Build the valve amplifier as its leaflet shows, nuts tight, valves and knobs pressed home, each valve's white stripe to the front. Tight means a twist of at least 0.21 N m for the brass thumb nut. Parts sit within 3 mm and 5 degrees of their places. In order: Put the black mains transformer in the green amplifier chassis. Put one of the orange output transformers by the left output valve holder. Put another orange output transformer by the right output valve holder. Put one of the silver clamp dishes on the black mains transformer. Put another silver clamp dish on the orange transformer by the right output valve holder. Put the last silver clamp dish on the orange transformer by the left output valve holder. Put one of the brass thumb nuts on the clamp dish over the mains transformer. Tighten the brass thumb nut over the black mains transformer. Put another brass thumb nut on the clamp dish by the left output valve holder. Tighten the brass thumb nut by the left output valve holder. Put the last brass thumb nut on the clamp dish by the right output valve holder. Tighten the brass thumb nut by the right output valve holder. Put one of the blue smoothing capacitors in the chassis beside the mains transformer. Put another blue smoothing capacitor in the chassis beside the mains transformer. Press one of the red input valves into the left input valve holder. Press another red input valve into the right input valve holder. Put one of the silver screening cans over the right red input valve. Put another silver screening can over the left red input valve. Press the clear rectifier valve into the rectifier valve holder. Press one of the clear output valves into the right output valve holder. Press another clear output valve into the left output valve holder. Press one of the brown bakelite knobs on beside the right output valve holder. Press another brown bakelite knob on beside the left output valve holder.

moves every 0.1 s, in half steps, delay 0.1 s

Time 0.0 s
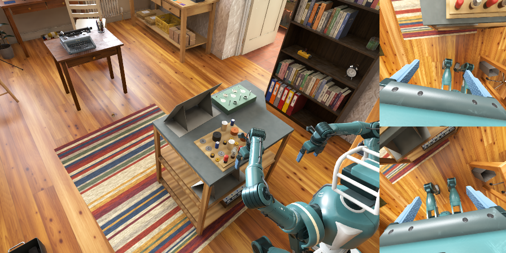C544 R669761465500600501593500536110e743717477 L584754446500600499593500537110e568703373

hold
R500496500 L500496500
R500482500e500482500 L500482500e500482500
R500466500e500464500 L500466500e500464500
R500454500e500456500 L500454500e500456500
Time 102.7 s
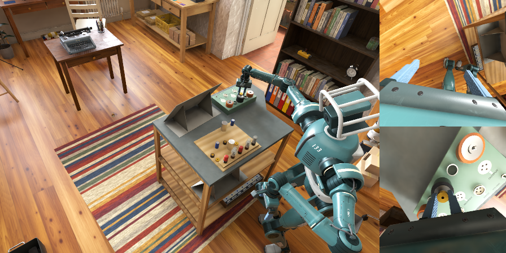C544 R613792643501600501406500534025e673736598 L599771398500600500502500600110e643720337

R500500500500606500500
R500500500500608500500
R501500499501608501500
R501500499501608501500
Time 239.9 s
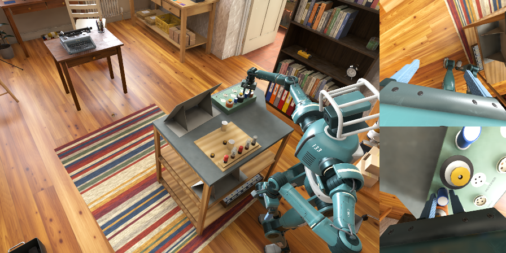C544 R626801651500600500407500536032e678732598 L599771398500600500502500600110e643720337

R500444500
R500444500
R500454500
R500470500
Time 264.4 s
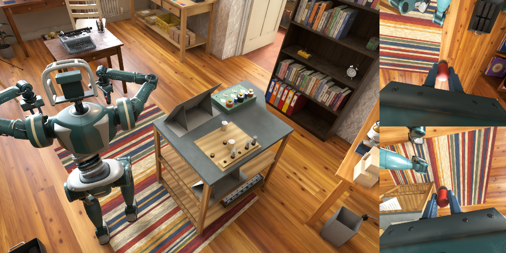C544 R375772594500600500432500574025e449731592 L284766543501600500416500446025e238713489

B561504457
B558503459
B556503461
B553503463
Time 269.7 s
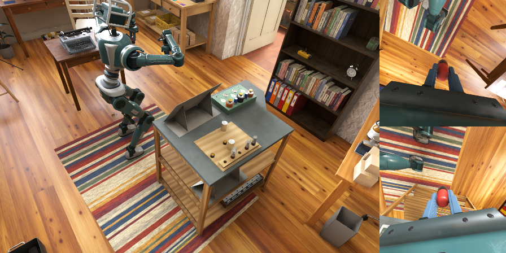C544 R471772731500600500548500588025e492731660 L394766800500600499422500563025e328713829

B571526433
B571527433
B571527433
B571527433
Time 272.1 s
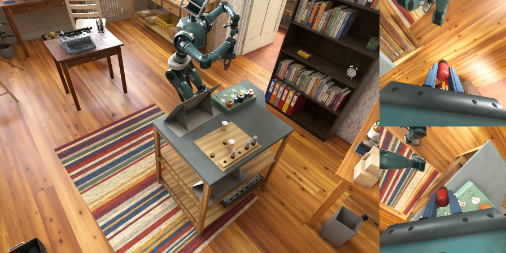C544 R590772707500600500600500502025e538731655 L612766809499600500516500599025e598713883

B533514468
B530512471
B527511474
B524510477
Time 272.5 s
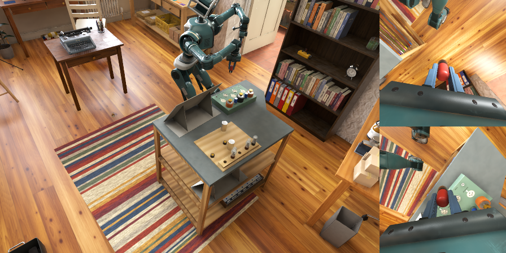C544 R600772698500600500600500491025e543731651 L633766797499600500526500596025e628713870

B521509481
B517507484
B514506486
B510505489
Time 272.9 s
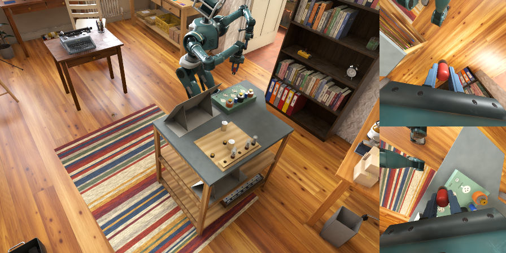C544 R604772693500600500599500486025e544731650 L642766790499600500531500595025e639713865

B507503493
B504502497
hold
hold
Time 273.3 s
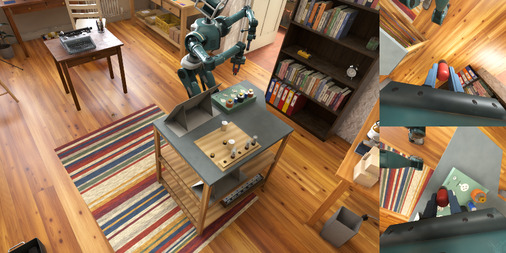C544 R605772691500600500599500483025e545731649 L646766787499600500534500594025e645713862

hold
hold
hold
hold
B501501494
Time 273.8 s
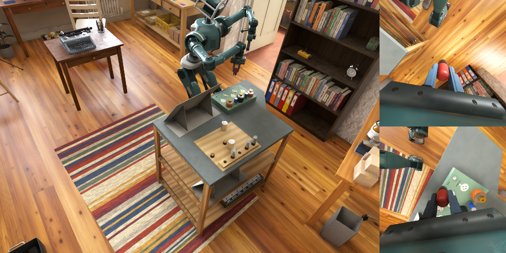C544 R605772691500600500599500483025e545731649 L646766787499600500534500594025e645713862

B502503483
B504506471
B505508460
B507509450
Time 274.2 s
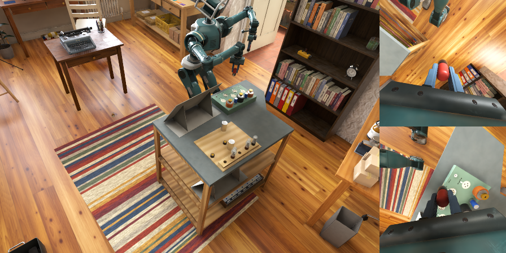C544 R602772688500600500597500477025e537731650 L648766782499600500539500592025e654713855

B508511441
B509512434
B510513429
B510514425
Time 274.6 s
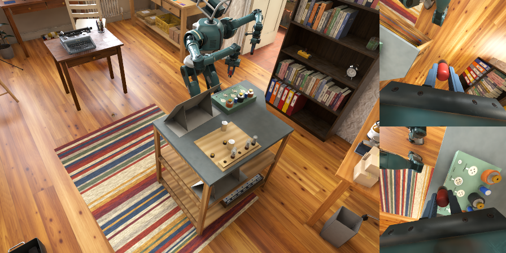C544 R590772681500600500592500460025e519731655 L653766764499600500556500583025e673713833

B510515423
B511514423
B511514426
B510513430
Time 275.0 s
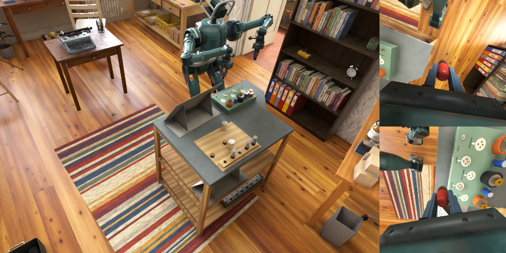C544 R576772675500600500581500442025e504731663 L655766743499600500571500570025e687713811

B509512435
B508510442
B506509451
B505507461
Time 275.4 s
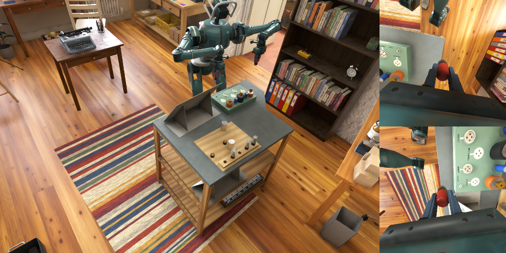C544 R560772671500600500567500426025e486731677 L652766721500600501585500553025e698713778

B503505472
B502503484
hold
hold
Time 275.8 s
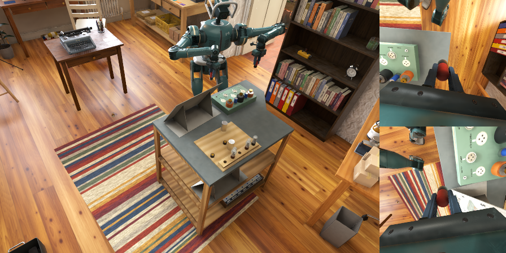C544 R555772671500600500561500421025e482731681 L649766714500600501589500546025e700713770

hold
hold
hold
R506502497500476500500
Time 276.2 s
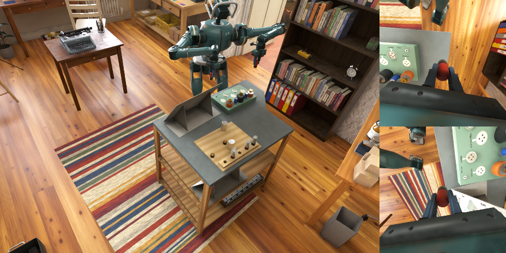C544 R555772671500600500561500421025e482731681 L650766715500600500588500547025e700713771

R511506494500450500500
R515508492500434500500
R517508494499424499500
R519508493499420499500
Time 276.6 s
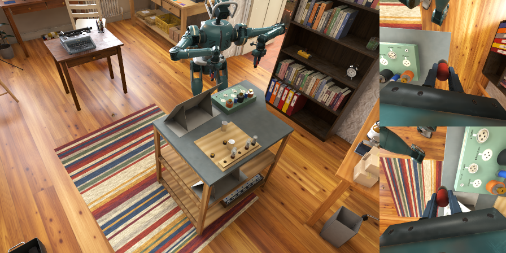C544 R557773670500600500587500450025e484732680 L650766715500600500588500547025e700713771

R518508492500418500500
R518508492500418500500
R518508492499418499500
R518508492499418499500
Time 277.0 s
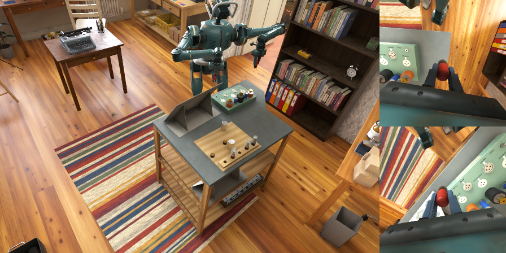C544 R562775668500600500598500517025e489734679 L650766715500600500588500547025e700713771

R518508492500418500500
R519510491500420500500
R519510491499420499500
R518508492499418499500
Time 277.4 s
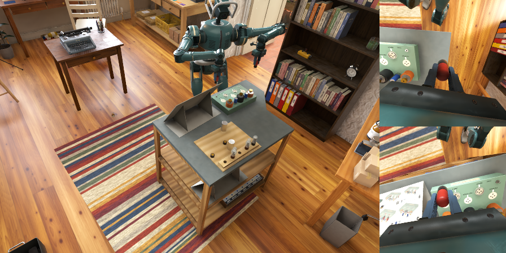C544 R566777666500600500571500571025e493735677 L650766715500600500588500547025e700713771

R518508492500418500500
R518508492500418500500
R518508492500418500500
R518508492500418497500
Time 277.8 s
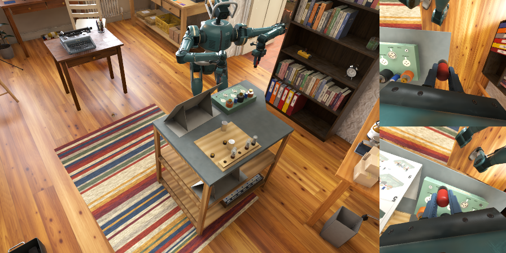C544 R570779664500600500516500599025e497736676 L650766715500600500588500547025e700713770

R518508492500418497500
R517508491500418500500
R518508492499418501500
R519508491499418499500
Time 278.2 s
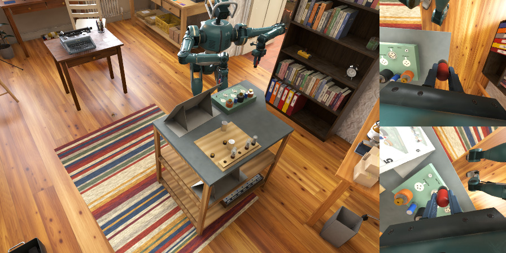C544 R574781662500600500456500590025e501736676 L650766715500600500588500547025e700713771

R519508491499418499500
R518510492500420500500
R518508492500420500500
R518508492499418499500
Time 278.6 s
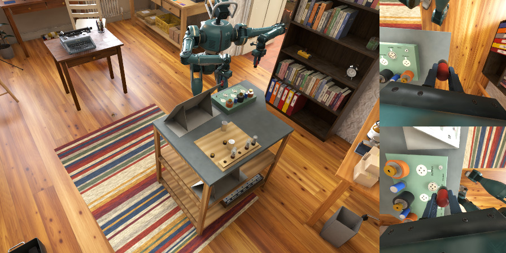C544 R578783660500600500413500549025e505737675 L650766715500600500588500547025e700713771

R517508491499418499500
R518508492500418500500
R518508492500418500500
R518508492499418499500
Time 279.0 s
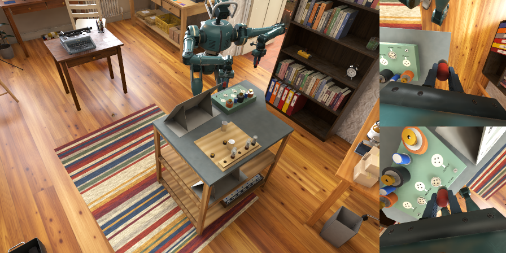C544 R581785658500600500400500496025e508737675 L650766715500600500588500547025e700713771

R518508492499418499500
R518508492500422500500
R517508494500430500500
R513512495500448500500
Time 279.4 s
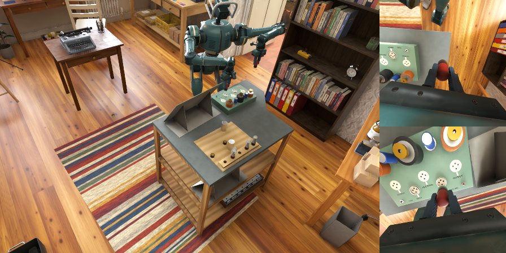C544 R585787656500600500423500436025e513737675 L650766715500600500588500547025e700713771

R507514495499468499500
R503510497499484499500
R500502500
hold
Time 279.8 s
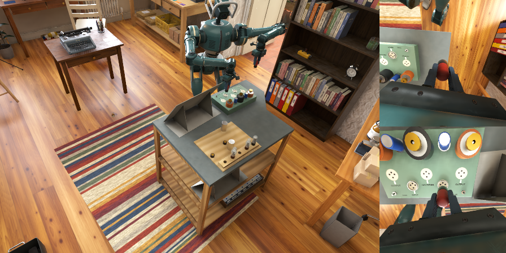C544 R586789656500600500434500425025e514738675 L650766715500600500588500547025e700713771

hold
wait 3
R500514500
R499528499501502501500
R499530499
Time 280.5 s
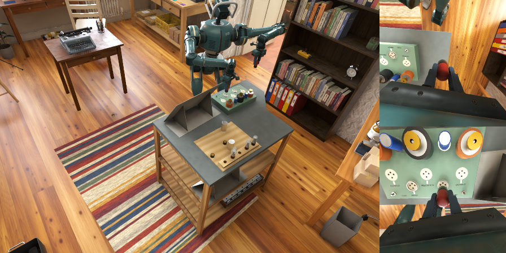C544 R586791656500600500433500425025e514739675 L650766715500600500588500547025e700713771

R500522500499500501500
R500518500
R500516500
R500516500
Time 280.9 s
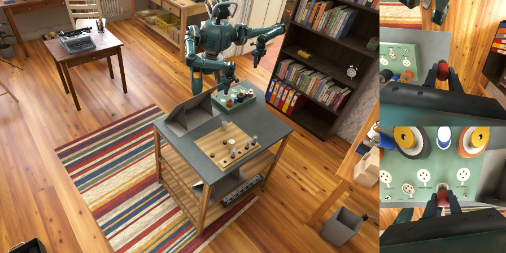C544 R586795656499600499433499425025e514741675 L650766715500600500588500547025e700713771

R500514500
hold
hold
hold
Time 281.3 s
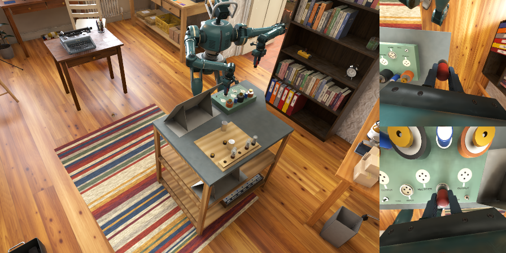C544 R586798656499600499433499426025e514742675 L650766715500600500588500547025e700713771

hold
R500500500
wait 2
R500502500
R500508500
R499512499
R499512499
R499510499
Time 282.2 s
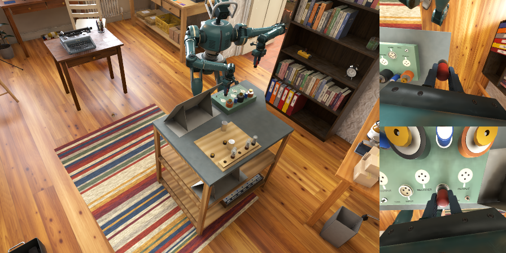C544 R586799656499600500433499425025e514743675 L650766715500600500588500547025e700713771

R499512499
R499518499
R499522499
R499528499
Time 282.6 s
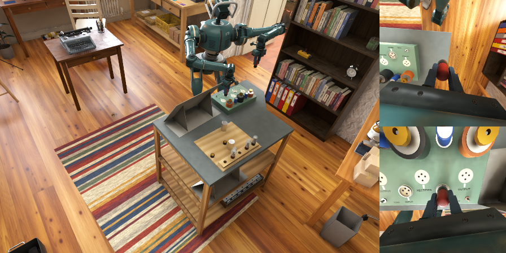C544 R586800656499600499433499425025e514743675 L650765715500600500588500547025e700713771

R499532499
R500502497
R500500497
hold
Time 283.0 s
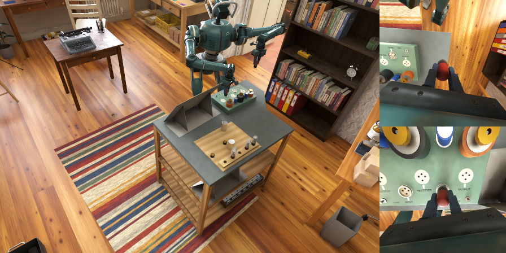C544 R586800656499600499433499425025e514743675 L650766715500600500588500547025e700714771

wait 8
R500500500
hold
hold
hold
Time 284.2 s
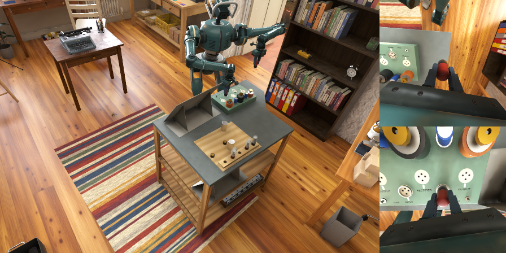C544 R586800656499600499433499425025e514743675 L650766715500600500588500547025e700713770

R500500500500500500510
R500500500500500500509
hold
hold
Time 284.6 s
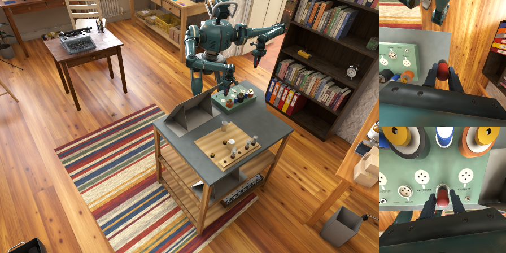C544 R586800656499600499433499425034e514743675 L650766715500600500588500547025e700713771

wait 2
R500470500 L489506488500524500500
R497438500 L478512477500550500500
R480418504500502500500 L470516470500568500500
R462416512501504501500 L467518465500578500500
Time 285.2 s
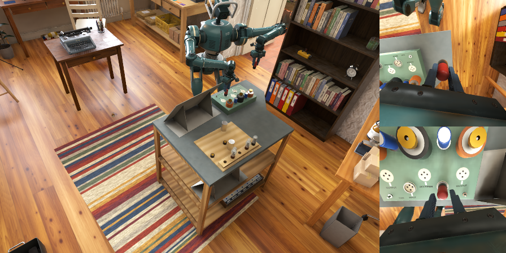C544 R585791656499600499433499426034e514740675 L646767712500600501597500524025e699712767

R437434524501508501500 L466518463500582500500e483482444
R417460532500510500500 L463518464500582500500e480482444
R405478536501512499500 L463518464499582501500e479490446
R401484537503512500500 L464518462499582501500e479496446
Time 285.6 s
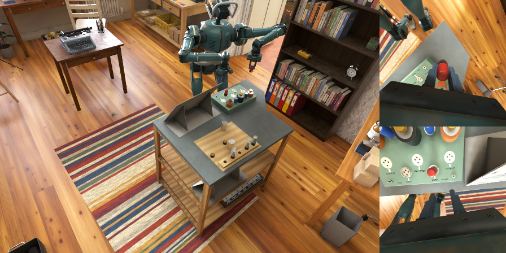C544 R568778663500600499428499431034e495733677 L637772703500600500590500456025e694708751

R401486537501512501500 L466518463500582500500e479500446
R401486537501512501500 L466520463500584500500e476502446
R403486539501512501500 L464520465500584500500e475502450
R403486539501512501500 L464518465501582501500
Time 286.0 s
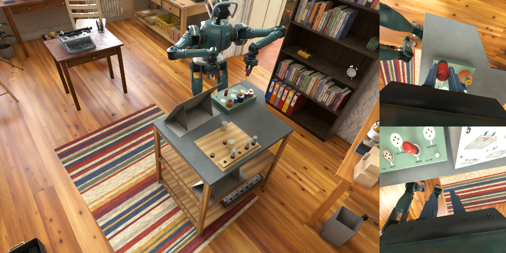C544 R550775671500600500423500437034e479733682 L631776696501600500553500415025e690708742

R403484539501512501500 L466518463500582500500
R401486537501512501500 L466518463500582500500
R405486536500510500500 L466518463500582500500
R415488534503510500500 L464518465501582501500e471512458
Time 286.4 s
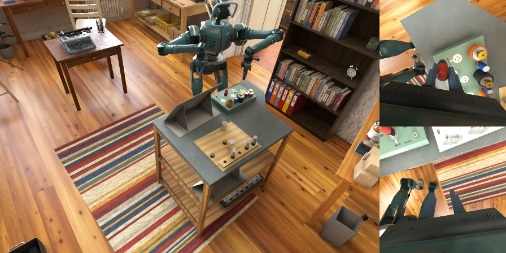C544 R527771680500600499417500444034e456732700 L622780687501600500487500401025e682711729

R436490526503508500500 L466520463500582500500e470512459
R458494516 L464520462500584500500e468514461
R479498508501502501500 L464518462500584500500e467516462
L464518465501582501500e466516463
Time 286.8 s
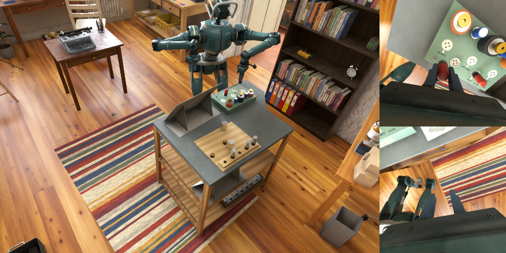C544 R517770685500600501415501448034e448731710 L614784679501600500431501428025e674714720

L467518465501578501500
L470518467500572500500
L478518477499554501500
L485516487499534501500
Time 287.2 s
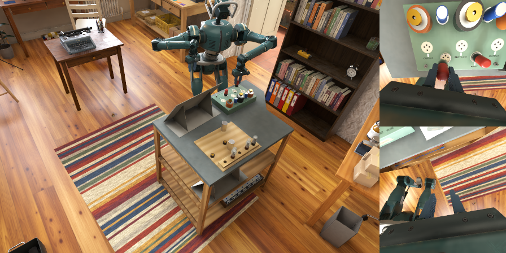C544 R517770685500600501415500448034e448731710 L607788673500600500404500471025e668718714

L494510495500516500500
hold
hold
hold
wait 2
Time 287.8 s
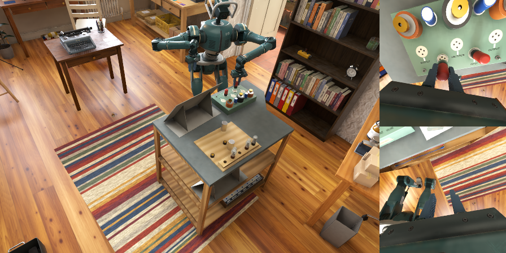C544 R517770685500600501415500448034e448731710 L606789672500600500402500478025e667719713

L500500500
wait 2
L501514501
L501526501501498501500
L501528501
L500522500
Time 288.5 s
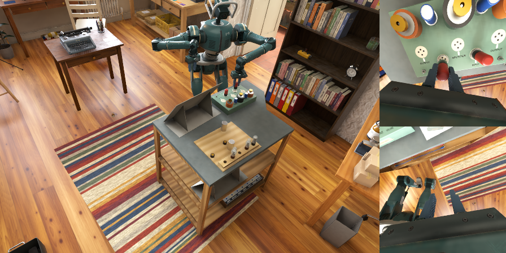C544 R517770685500600501415500448034e448731710 L607792672500600501403500477025e667721713

L499518499499500501500
L500516500
L500510500
hold
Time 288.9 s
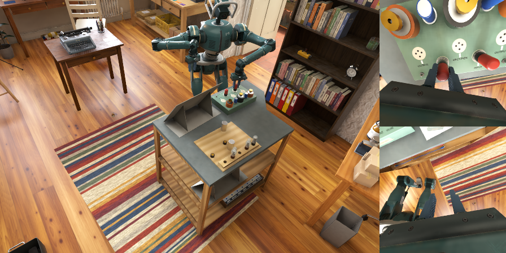C544 R517770685500600501415500448034e448731710 L607797672499600500403499477025e667723713

L500500500
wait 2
L500502500
L500506500
L500510500
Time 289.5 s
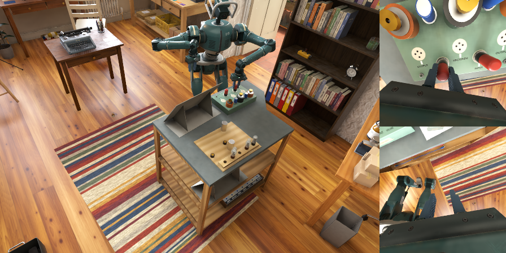C544 R517770685500600501415500448034e448731710 L607798672499600500403499477025e667723713

L500512500
L500512500
L500514500
L500518500
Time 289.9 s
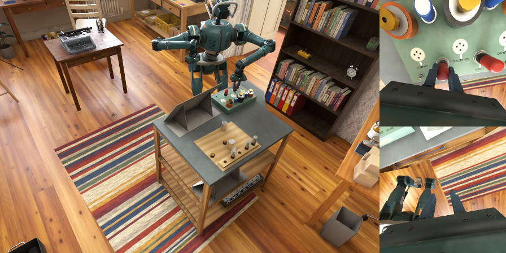C544 R517770685500600501415500448034e448731710 L607799672499600500403499477025e667724713

L500524500
L500528500
L501502499
L500500500
hold
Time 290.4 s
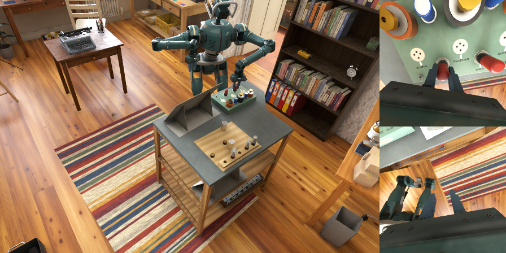C544 R517770685500600501415500448034e448731710 L607799672499600501403499477025e667724713

hold
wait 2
L500494500
L500490500
hold
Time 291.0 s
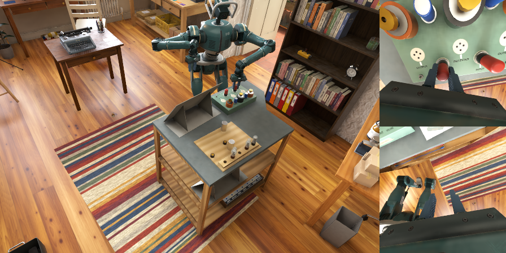C544 R517770685500600501415500448034e448731710 L607799672499600500403499477025e667724713

hold
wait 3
L500498500
hold
hold
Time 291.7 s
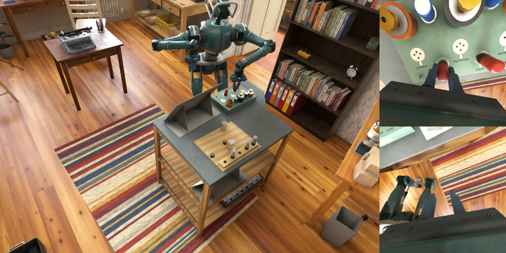C544 R517770685500600501415500448034e448731710 L607799672499600501403499477025e667724713

hold
L500500500
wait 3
L500500500500500500510
L500500500500500500509
hold
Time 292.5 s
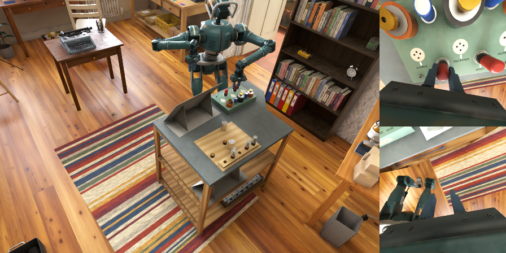C544 R517770685500600501415500448034e448731710 L607799672499600500403499477032e667724713

hold
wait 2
L500464500
L500428500
L504406504
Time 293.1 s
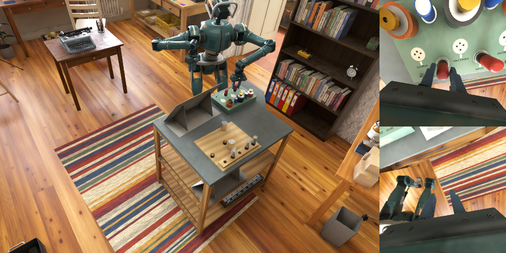C544 R517770685500600501415500448034e448731710 L607796672499600500403499477034e667723713

L511402512
L527410530
L546428547
L561454561e558478564
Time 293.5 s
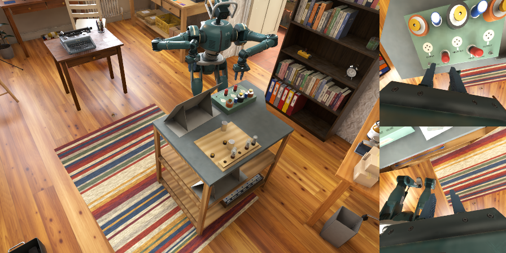C544 R517770685500600501415500448034e448731710 L610776675499600500403499477034e672714718

L569478570e563490573
L572492576e564502582
L576496577501500499500e561512588
L576498577e556516594
